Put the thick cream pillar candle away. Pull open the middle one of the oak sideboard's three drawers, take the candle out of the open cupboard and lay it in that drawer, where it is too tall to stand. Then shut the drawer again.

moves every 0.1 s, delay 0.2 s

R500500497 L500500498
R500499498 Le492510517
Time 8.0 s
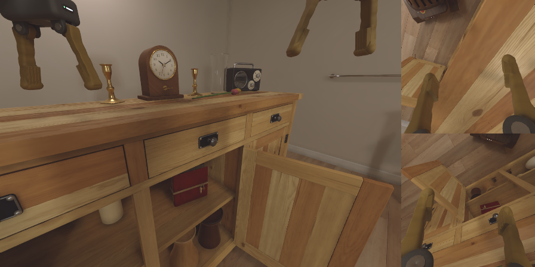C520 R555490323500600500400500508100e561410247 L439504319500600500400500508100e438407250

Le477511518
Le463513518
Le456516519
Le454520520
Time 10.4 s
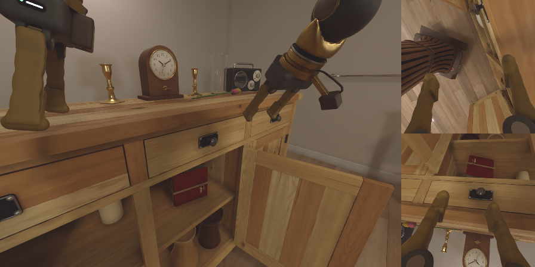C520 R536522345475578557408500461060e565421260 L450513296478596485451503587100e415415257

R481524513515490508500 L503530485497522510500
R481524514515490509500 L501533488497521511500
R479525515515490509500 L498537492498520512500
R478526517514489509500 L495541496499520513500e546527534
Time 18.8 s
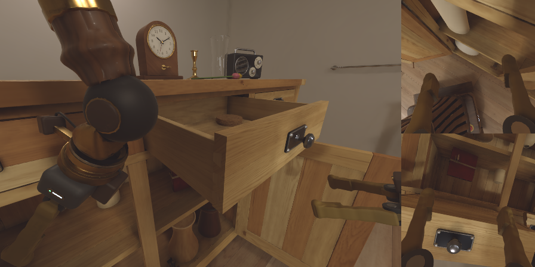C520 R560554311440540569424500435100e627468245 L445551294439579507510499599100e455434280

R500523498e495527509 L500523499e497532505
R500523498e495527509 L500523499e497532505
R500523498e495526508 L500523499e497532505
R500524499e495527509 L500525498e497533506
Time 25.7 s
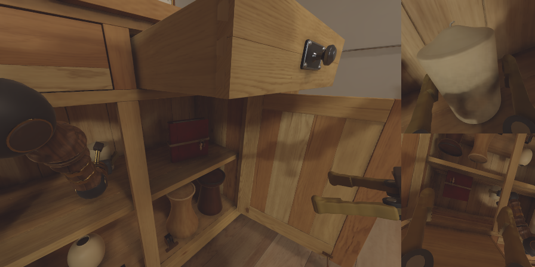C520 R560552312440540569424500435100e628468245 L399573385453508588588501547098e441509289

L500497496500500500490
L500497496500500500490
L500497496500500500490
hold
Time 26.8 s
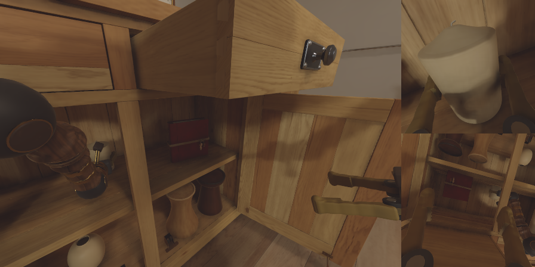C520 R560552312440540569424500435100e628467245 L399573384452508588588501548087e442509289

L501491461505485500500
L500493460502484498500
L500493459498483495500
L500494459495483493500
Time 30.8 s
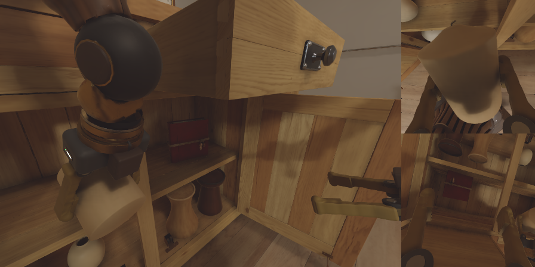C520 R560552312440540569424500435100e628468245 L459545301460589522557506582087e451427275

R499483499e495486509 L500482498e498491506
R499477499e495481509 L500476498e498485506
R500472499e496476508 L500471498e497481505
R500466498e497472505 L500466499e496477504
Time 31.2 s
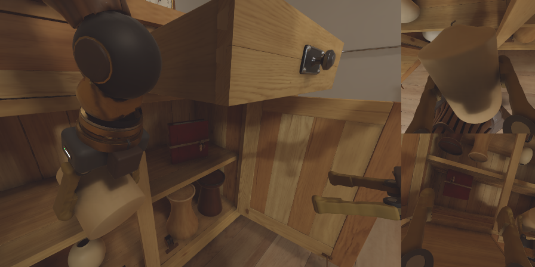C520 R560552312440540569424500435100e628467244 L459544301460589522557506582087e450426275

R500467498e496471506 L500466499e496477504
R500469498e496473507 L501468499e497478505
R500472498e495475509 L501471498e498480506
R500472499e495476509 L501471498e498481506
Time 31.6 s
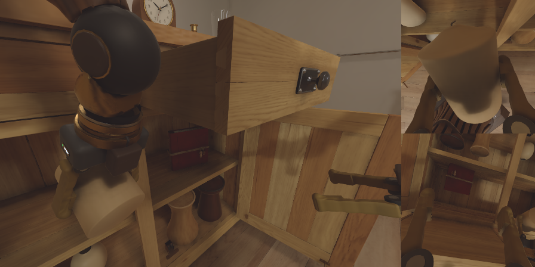C520 R560550312440540569424500435100e628467243 L459543301460589522557506582087e450425274

R500473498e495476509 L500472498e498481507
R500472499e495476509 L500471498e498481507
R500472498e495475509 L500471498e498480507
R500471499e495474509 L500470498e497479506
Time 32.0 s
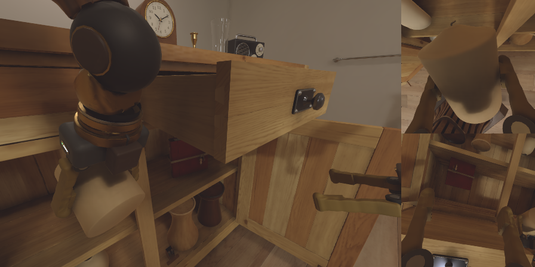C520 R560550312440540569424500435100e628466243 L459543300460589522557506582087e450425273

R500472498e495475509 L500471498e498480507
R499471498e495475510 L500471499e498480507
R499471498e495475510 L500470499e498480507
R500471498e495474510 L500470499e498480507
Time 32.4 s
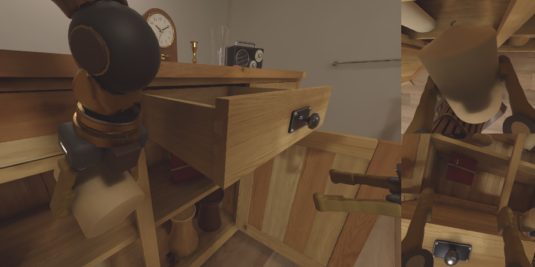C520 R560550312440540569424500435100e628466243 L459543300460589522557506582087e450425273

R500471498e495474510 L500470498e498480507
R500471498e495474510 L501470498e498480507
R500471499e495474510 L501470498e497480507
R500471498e495475510 L501470498e497480507
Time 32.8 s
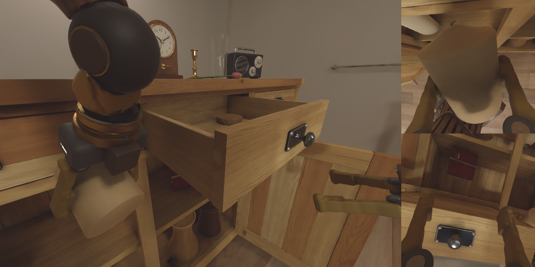C520 R560550311440540569424500435100e628466243 L459543300460589522557506582087e450425273

R500471498e495474510 L500470498e497480507
R500471498e495474510 L500471498e498480507
R500472498e494475511 L500471498e498481507
R500475498e494477512 L500474498e499483509
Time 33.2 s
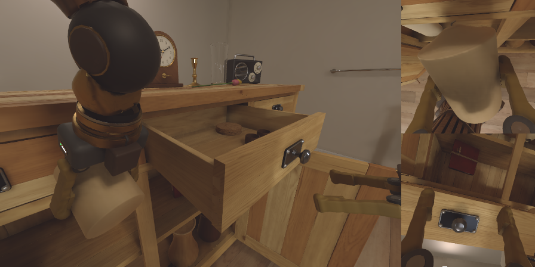C520 R560550311440540569424500435100e628466242 L459543300460589522557506582087e450425273

R500480498e493481513 L500479498e500487510
R500486498e494487513 L500485498e500494510
R500492498e494495511
hold
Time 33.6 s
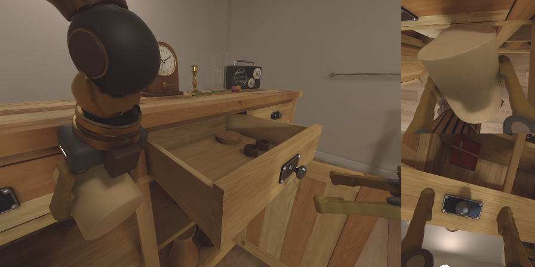C520 R560551311440540569424500435100e628467243 L459544300460589522557506582087e450426273

hold
hold
hold
hold
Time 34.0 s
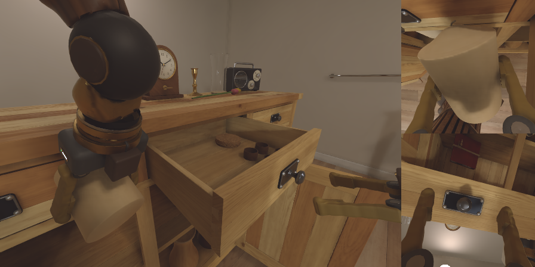C520 R560552311440540569424500435100e628467243 L459544300460589522557506582087e451426273

L510485500499501498500
L519472501497503495500
L530459505495504492500
L536455507494505490500
L540456511493505489500
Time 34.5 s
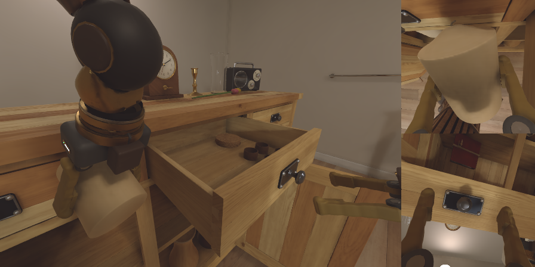C520 R560552311440540569424500435100e628467243 L461541300462590521558506581087e449424272

L541460512493506489500e476508510
L537467512494505490500
L531475510495504492500
L520484506
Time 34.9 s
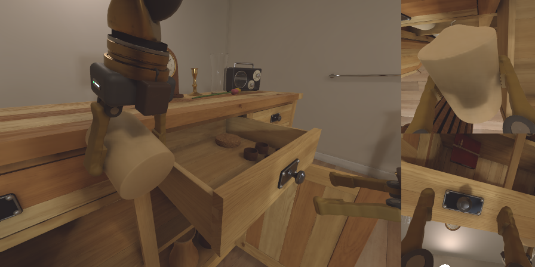C520 R560552311440540569424500435100e628467243 L474527304473595516564505577087e439420269

hold
hold
hold
hold
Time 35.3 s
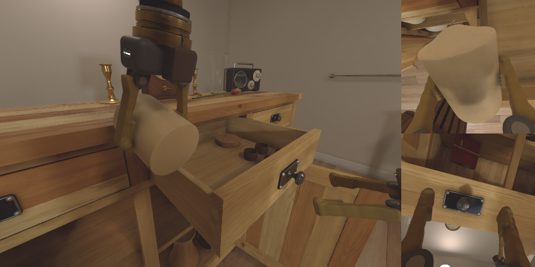C520 R560552311440540569424500435100e628468243 L482522307481597512566504575087e437422271

L516493506498502496500
L532488514495504492500
L549486523492506489500
L557489528490506487500
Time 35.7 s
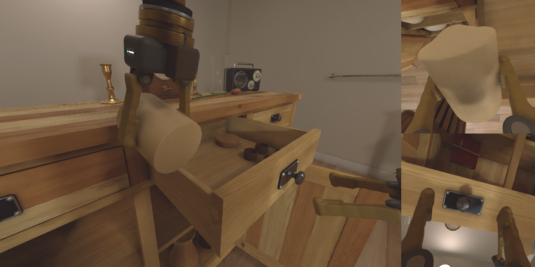C520 R560552311440540569424500435100e628468243 L484521308483598511567503574087e437422271

L559498530490507487500
L557509530490507487500
L545526524493505490500e531562532
L532541517495503493500e527561527
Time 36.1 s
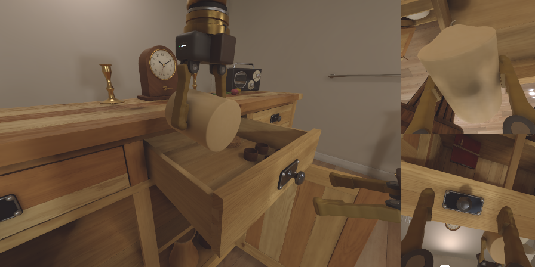C520 R560552311440540569424500435100e628467243 L503519318497600500573503568087e442431279

R499499498 L517552509e523555521
L509555504
L504551501501501499500
L501544499
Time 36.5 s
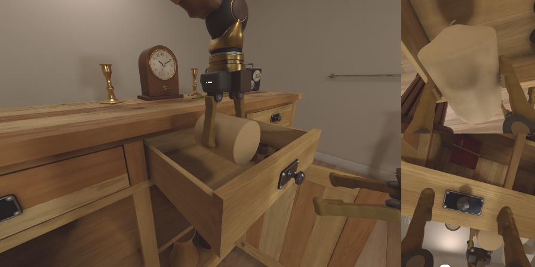C520 R560552311440540569424500435100e628467243 L513533324504600493576501566087e450447287

L500534498
L499526498
L500518497
L499516497500499500513
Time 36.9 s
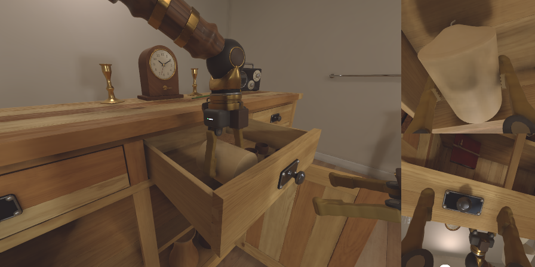C520 R560552311440540569424500435100e628467243 L514548325505600493576501565087e453456289

hold
L499504498
hold
L499498498
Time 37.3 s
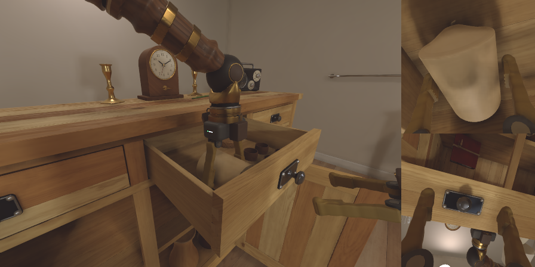C520 R560552311440540569424500435100e628467243 L514553325505600493576500565100e455460290

L499485498
L499470498
L499457499
L498450498e495488497
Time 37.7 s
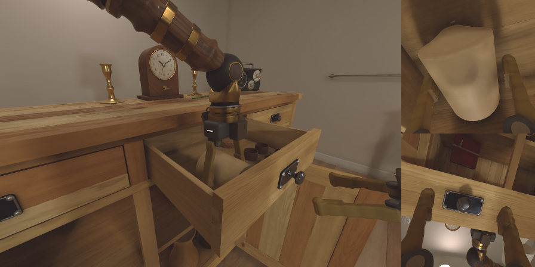C520 R560552311440540569424500435100e628467243 L514551325505600493576501565100e455460290

L496447496e493487497
L494444492
L489445488
L484449483
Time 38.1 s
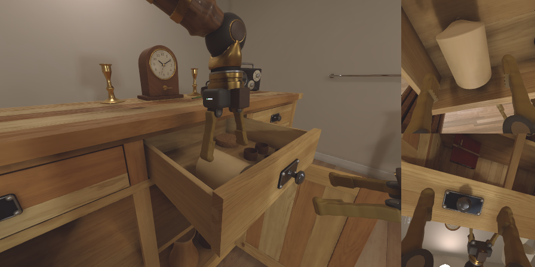C520 R560552311440540569424500435100e628467243 L513535325505600494576500565100e451451288

L481459481
L480470481
L486483486
L492492492
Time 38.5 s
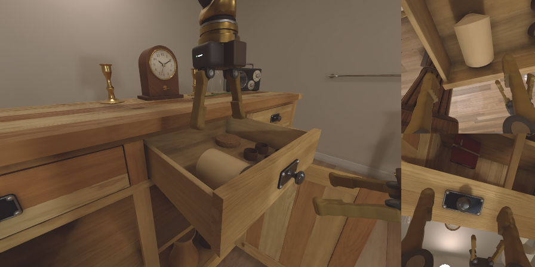C520 R560552311440540569424500435100e628467243 L508519320505600494576500565100e444440284

hold
hold
hold
hold
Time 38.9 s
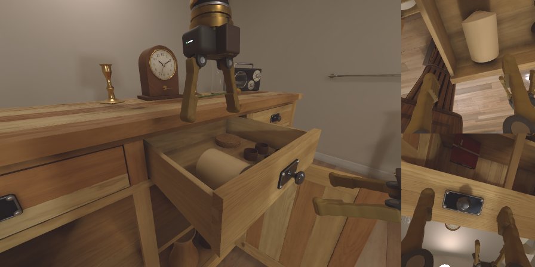C520 R560552311440540569424500435100e628467243 L506516317505600494576500565100e440436282

R492499507
R485499517
R477499525
R475499527
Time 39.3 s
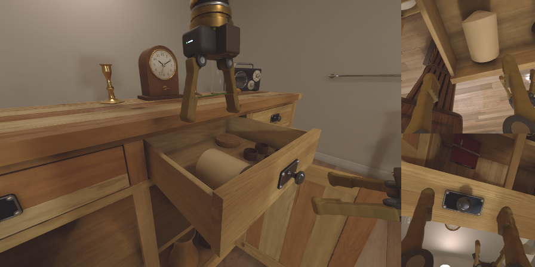C520 R559552312440540569424500435100e627467244 L506516317505600493576501565100e440436282

R476498525
R477499524
R476498525
R474499528
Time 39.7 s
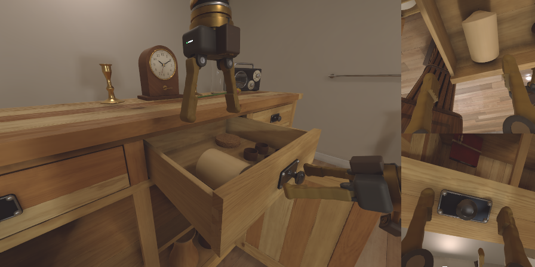C520 R551552322440540569424499434100e620467254 L506516317505600493576501565100e440436282

R468498535
R464498540
R460498543
R458498545
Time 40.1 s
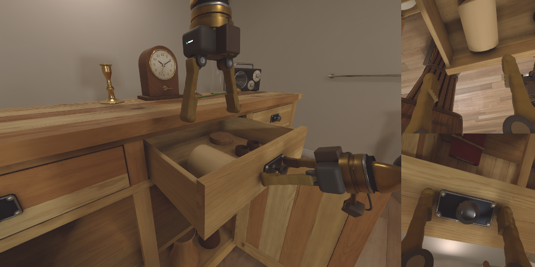C520 R543552332440541569424499435100e612467263 L506516317505600494576501565100e440436282

R457498546
R457497545e457522526
R458497542e458526523
R460497539e461528519
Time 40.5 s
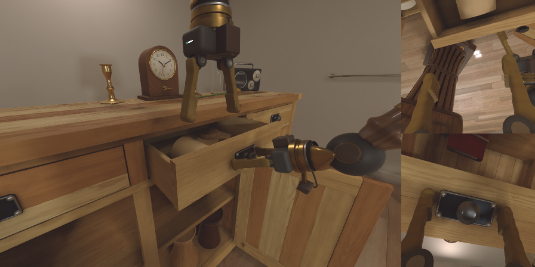C520 R529552348440541569424499435100e598469273 L506516317505600494576501565100e440436282

R463497535
R466497531
R471497525501499500500
R475497520
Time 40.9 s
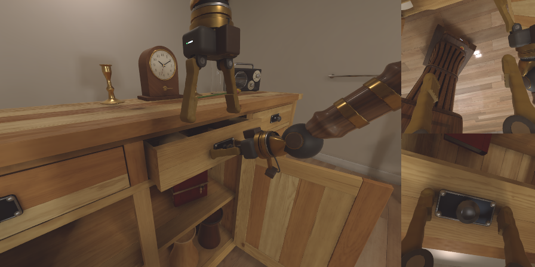C520 R517552362440541569424499435100e586474280 L506516317505600494576501565100e440436282

R479497514
R483497509500499500500
R487497504
R490497500
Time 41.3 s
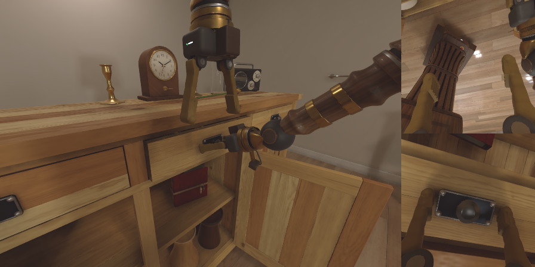C520 R510552370440540569424499435100e578480282 L506516317505600494576501565100e440436282

R492498497
R493497496
R494497495
R494497494
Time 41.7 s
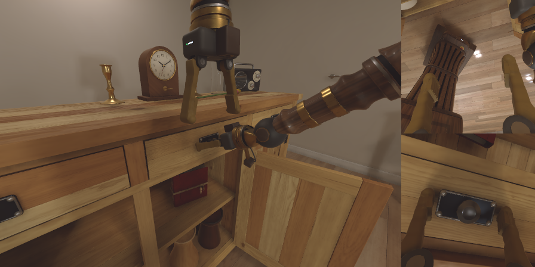C520 R507552374440541569424499434100e575483283 L506516317505600494576501565100e440436282

hold
R493496494
R492496494
hold
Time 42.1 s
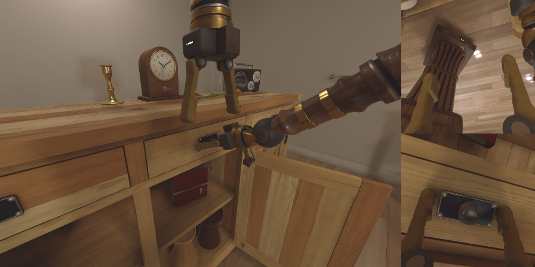C519 R507553375440541569425500434099e574485283 L506516318505600494576500565100e440436282

R491496495
R492496493
R498493485
R507490475
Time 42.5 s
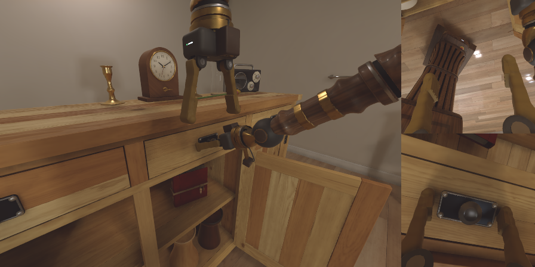C519 R507553375440541569424499435099e574485284 L506516318505600494576500565100e440436283

R518486463
R529484452498501503500
R531485452
R529488456e538488485
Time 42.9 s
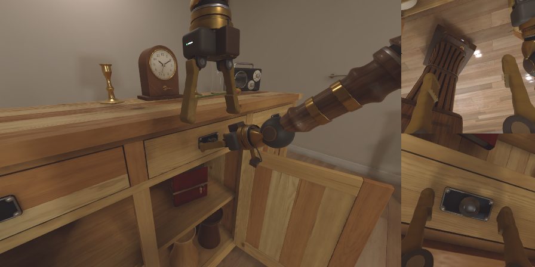C520 R512551369441541570424502434100e578479282 L506516318505600493576501565100e440436282

R524489462
R521491468
R512493478
hold
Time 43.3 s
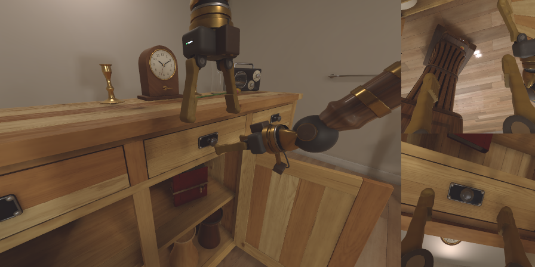C520 R523546355441540570424501435100e592467276 L505516317505600493576501565100e440436282

L500499498
hold
hold
R498498497500500500500
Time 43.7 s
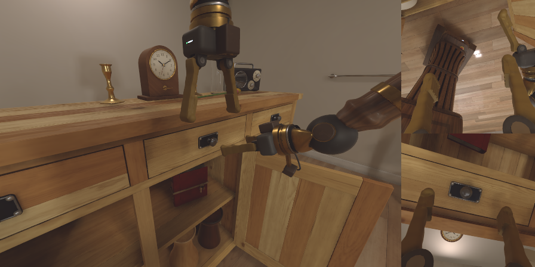C520 R525546353440540569424500435100e594466275 L506516317505600493576501565100e440436282

hold
hold
hold
hold
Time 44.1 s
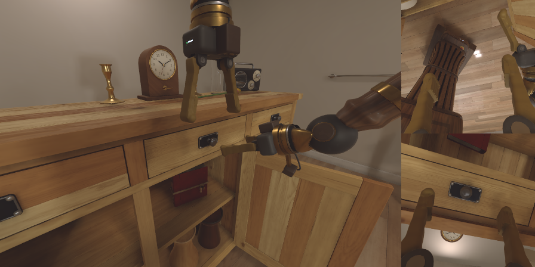C520 R525546353440540569424500435100e594466275 L506516317505600493576501565100e440436282

hold
hold
hold
hold
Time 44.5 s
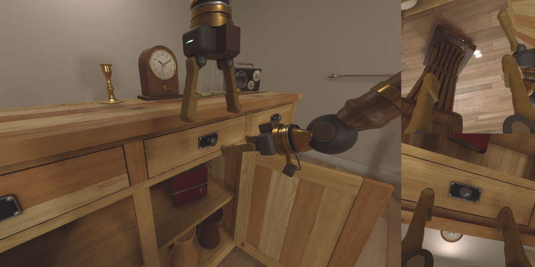C520 R525546353440541569424500435100e594466275 L506516317505600493576501565100e440436282

hold
hold
hold
hold
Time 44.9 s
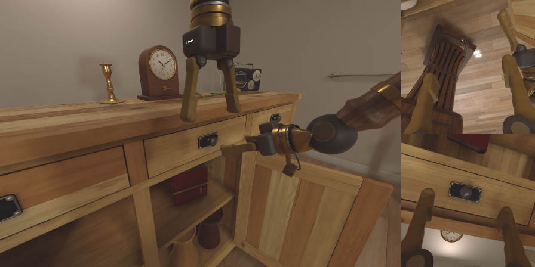C520 R525546353440541569424500435100e594466275 L506516317505600493576501565100e440436282

hold
hold
hold
hold
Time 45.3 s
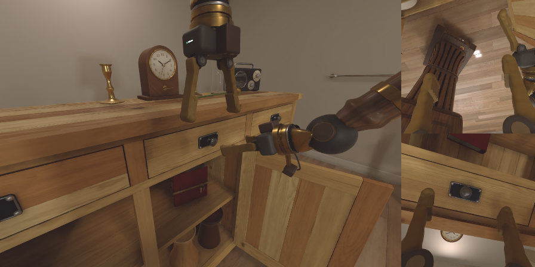C520 R525546353440541569424500435100e594466275 L506516317505600493576501565100e440436282

done
